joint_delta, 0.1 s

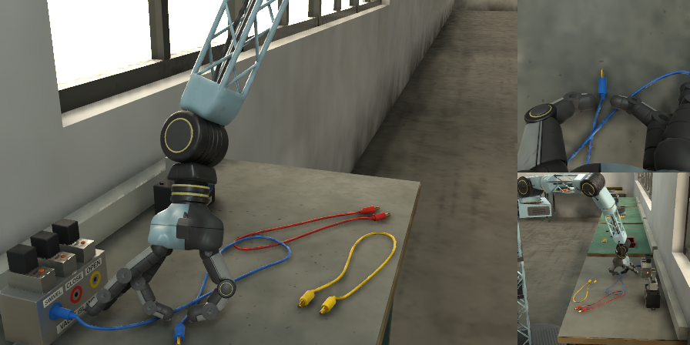R joints 51 81 27 92 -12 24 -31, 625 -188 16, 7 44 -89, 100 -1 7, 20, tips 0 -23 158, 30 124 157, 0 21 160, -30 125 157. Torso joints 852. Camera 499 535 514, 1 -94 -34, -100 -1 0

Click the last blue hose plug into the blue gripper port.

R498509498493499495499492t500505500i500500501m500495500r500499500
